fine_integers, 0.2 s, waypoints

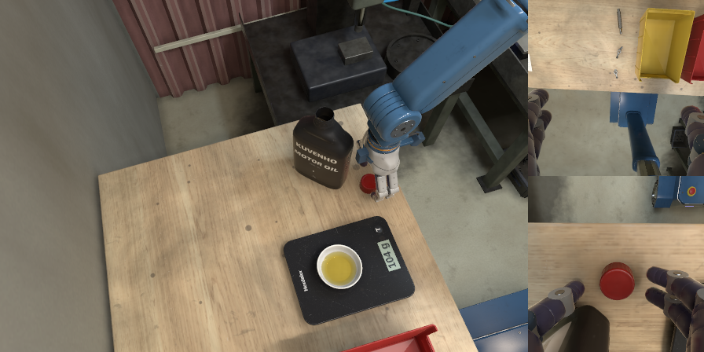R 458 -507 37, -1 0 -100, -6 100 0, 61, tips 0 -40 145, 12 38 146, -12 37 146. L 548 225 459, 0 0 -100, 0 -100 0, 126, tips 0 75 145, 12 -74 147, -12 -74 147. Camera 716 -167 838, -5 -46 -89, -96 26 -8
45753,-50741,3738,880,-31263,34,6100,0,-4043,14517,1152,3799,14639,-1151,3734,14630,54765,22492,45906,-31416,0,39,12610,0,7515,14544,1152,-7409,14653,-1151,-7409,14653

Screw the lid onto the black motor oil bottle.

46015,-50853,2652,855,-31302,64,5196,0,-3543,14517,1152,3299,14639,-1151,3234,14630,54748,22480,45925,-31416,0,22,12610,0,7515,14544,1151,-7409,14653,-1152,-7409,14653
